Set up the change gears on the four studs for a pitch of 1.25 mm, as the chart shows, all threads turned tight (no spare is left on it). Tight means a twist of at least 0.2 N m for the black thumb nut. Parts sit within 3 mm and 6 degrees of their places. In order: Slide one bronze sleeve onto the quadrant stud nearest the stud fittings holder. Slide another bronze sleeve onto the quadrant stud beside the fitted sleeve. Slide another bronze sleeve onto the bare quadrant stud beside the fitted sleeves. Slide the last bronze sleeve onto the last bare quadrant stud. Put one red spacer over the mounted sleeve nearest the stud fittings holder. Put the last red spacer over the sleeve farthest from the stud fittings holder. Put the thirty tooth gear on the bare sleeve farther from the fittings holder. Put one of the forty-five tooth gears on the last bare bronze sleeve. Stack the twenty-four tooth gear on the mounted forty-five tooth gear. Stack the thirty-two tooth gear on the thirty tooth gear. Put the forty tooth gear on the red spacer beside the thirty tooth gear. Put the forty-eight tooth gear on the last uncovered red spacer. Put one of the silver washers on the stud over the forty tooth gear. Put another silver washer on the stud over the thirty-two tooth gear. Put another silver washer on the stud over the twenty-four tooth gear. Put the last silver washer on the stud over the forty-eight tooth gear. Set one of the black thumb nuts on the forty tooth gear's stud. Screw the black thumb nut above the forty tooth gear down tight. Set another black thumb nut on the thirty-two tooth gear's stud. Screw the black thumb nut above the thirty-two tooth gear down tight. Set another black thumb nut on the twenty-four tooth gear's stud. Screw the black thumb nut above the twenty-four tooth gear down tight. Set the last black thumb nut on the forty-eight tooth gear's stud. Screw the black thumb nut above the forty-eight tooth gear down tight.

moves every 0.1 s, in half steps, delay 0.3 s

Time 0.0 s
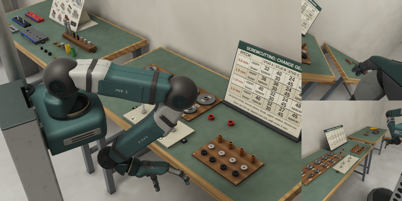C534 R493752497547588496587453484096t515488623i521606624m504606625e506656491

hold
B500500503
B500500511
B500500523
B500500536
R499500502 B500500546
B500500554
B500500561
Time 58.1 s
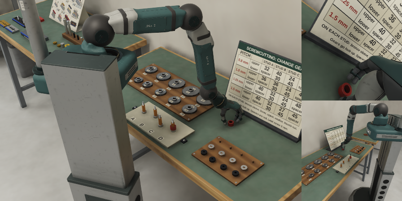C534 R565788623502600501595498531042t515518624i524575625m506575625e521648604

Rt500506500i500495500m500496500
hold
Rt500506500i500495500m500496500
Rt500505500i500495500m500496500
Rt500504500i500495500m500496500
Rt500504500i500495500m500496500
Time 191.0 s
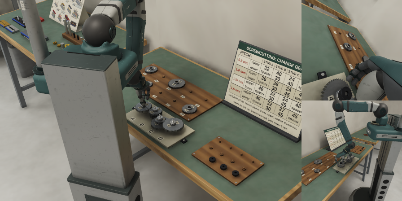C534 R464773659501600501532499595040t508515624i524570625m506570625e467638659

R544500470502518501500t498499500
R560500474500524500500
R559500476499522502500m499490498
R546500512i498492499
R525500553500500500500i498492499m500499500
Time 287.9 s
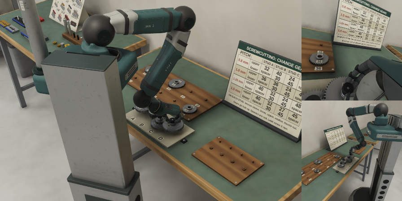C534 R498773616501593536600498503018t508530623i523564625m504562625e515654616

Rt507494501m503506500
R500498500497498501500t503499501
R500490500491490500500t501502500
R501480503483482498500t500502500
R500476504479474496500
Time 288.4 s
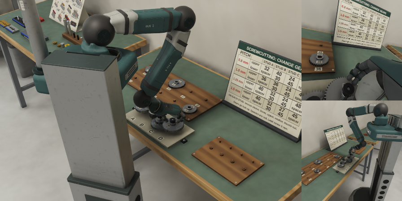C534 R498773616501593537600498502039t514519624i524573625m505573625e515655616

R500470504478472496500t500494500i500507500m500507500
R500460504478472496500t500483500i500517500m500517500
R498450504480472495500
R498440504481470493500
R498434504481470493500m500503500
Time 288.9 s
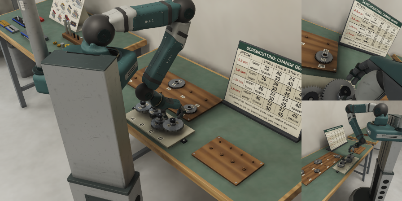C534 R498768616498598522598498521039t515520624i524574625m506574625e515645618

R498444504485476495500
R499468502491484496500
R500488500
hold
hold
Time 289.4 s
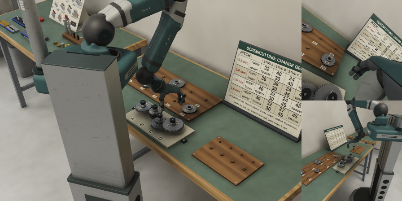C534 R498753616500600504589498546070t515504624i524589625m506589625e512624619

hold
hold
hold
R502498501
hold
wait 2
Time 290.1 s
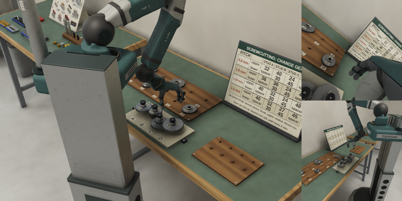C534 R498751616501600502588498548071t515504624i524589625m506589625e512622619

hold
hold
hold
hold
hold
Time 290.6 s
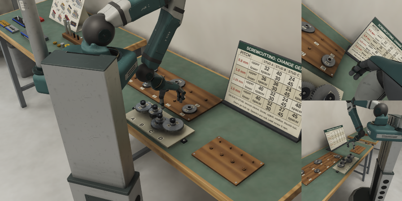C534 R498751616501600502588498548071t515504624i524589625m506589625e512622619

hold
hold
hold
hold
hold
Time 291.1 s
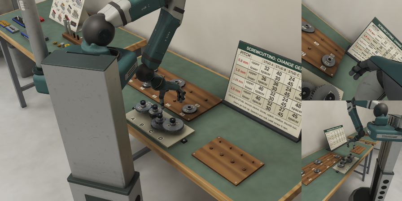C534 R498751616501600502588498548071t515504624i524589625m506589625e512622619

done
